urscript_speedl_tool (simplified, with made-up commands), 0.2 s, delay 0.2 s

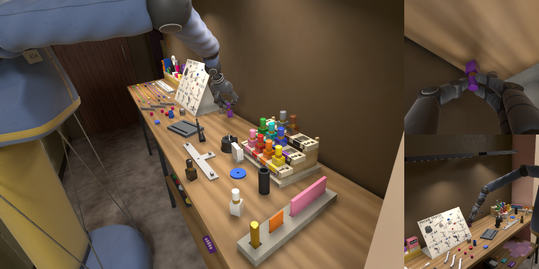R 87 428 1179, 25 87 43, -87 1 49, 10, tips 0 -16 175, 15 17 177, -15 16 177. Base. Camera 1323, -6 45 89, 99 13 0

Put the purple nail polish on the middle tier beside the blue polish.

speedl(in_tool([-0.031, -0.003, -0.053, 0.00, 0.00, 0.00]), a=5)
rq_move(255)
set_thumb([0.000, 0.000, 0.000])
set_index([0.000, 0.000, 0.000])
set_middle([0.000, 0.000, 0.000])
set_base([0.000, 0.000, 0.00])
